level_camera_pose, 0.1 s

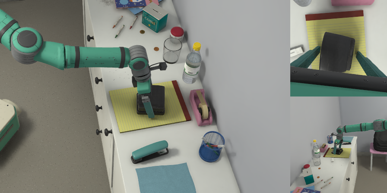R 137 1507 1114, 26 97 1, 2 0 -100, 128. Camera 1539, 6 80 60, 100 -8 0
R534877528526597501502500400128

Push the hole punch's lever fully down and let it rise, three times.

R534868528526597501502500400128
